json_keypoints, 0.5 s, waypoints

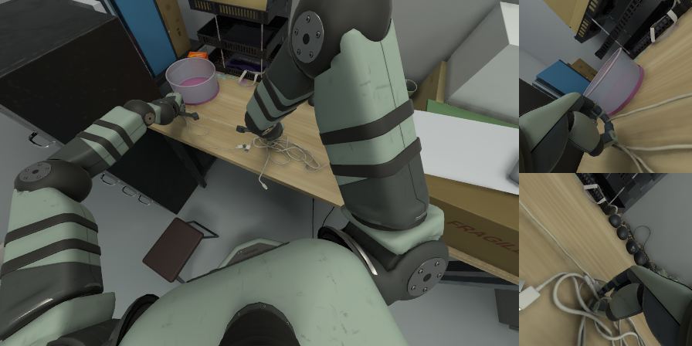R 498 -205 767, 0 0 -100, 73 -68 0, 7, tips 13 26 105, 13 53 106, 5 37 63, -8 34 55. L 737 81 794, 37 -6 -93, -92 15 -37, 0, tips 15 -32 90, 16 -43 91, 5 -38 53, -8 -36 47. Camera 116 -21 1283, 45 -16 -88, -33 -94 0
{"right": {"points": [497.7, -204.4, 887.1, 487.7, -195.5, 767.1, 507.3, -213.6, 767.1], "thumb": [12.5, 25.6, 104.6], "index": [12.7, 53.0, 105.6], "middle": [5.4, 36.8, 62.8], "ring": [-8.3, 33.5, 55.2]}, "left": {"points": [692.7, 87.9, 904.8, 727.9, 82.3, 789.8, 746.2, 79.4, 797.3], "thumb": [14.8, -32.2, 90.3], "index": [16.0, -43.0, 91.3], "middle": [5.3, -37.6, 52.7], "ring": [-8.3, -36.3, 46.6]}}

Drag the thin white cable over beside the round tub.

{"right": {"points": [469.3, -221.7, 886.1, 458.3, -212.2, 766.2, 479.2, -231.1, 766.1], "thumb": [12.3, 25.1, 104.7], "index": [11.8, 55.5, 106.1], "middle": [5.3, 36.7, 62.8], "ring": [-8.2, 33.5, 55.3]}, "left": {"points": [704.6, 121.1, 920.2, 731.1, 112.8, 803.0, 749.2, 106.7, 809.3], "thumb": [16.7, -44.5, 83.3], "index": [18.8, -31.8, 84.2], "middle": [5.3, -37.7, 52.6], "ring": [-8.3, -35.7, 47.0]}}
